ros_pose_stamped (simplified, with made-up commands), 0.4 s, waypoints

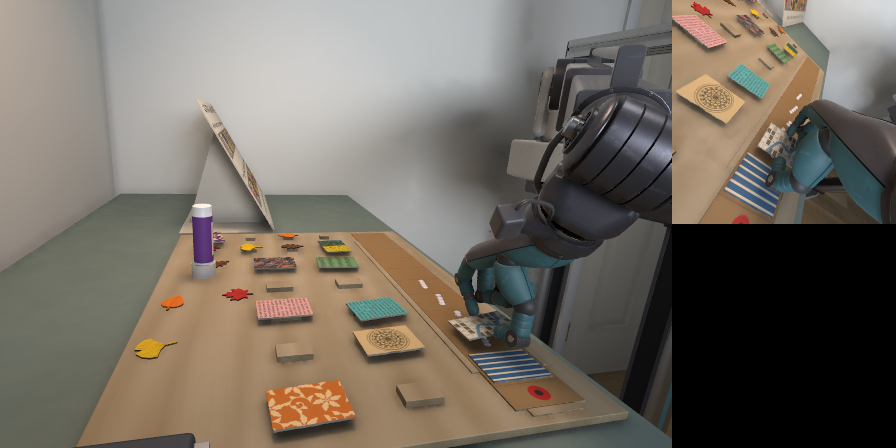R 598 366 883, 0 3 -100, -13 -99 -3, 16, tips 17 22 105, 17 74 105, 7 33 76, -8 29 69, -17 31 61. Base. Camera 909 666 1100, -36 -90 -26, -93 36 5
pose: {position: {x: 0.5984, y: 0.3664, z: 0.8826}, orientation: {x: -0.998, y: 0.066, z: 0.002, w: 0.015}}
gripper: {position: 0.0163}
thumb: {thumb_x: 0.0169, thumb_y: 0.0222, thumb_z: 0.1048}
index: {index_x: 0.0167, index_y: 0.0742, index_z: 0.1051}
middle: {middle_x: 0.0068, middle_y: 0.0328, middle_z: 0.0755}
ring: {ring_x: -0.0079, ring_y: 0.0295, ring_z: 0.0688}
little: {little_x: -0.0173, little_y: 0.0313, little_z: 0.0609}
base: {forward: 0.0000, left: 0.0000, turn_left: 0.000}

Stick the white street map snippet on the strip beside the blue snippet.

pose: {position: {x: 0.6017, y: 0.3698, z: 0.8703}, orientation: {x: -0.998, y: 0.066, z: 0.002, w: 0.015}}
gripper: {position: 0.0011}
thumb: {thumb_x: 0.0168, thumb_y: 0.0258, thumb_z: 0.1038}
index: {index_x: 0.0168, index_y: 0.0701, index_z: 0.1039}
middle: {middle_x: 0.0067, middle_y: 0.0328, middle_z: 0.0754}
ring: {ring_x: -0.0081, ring_y: 0.0291, ring_z: 0.0682}
little: {little_x: -0.0169, little_y: 0.0315, little_z: 0.0615}
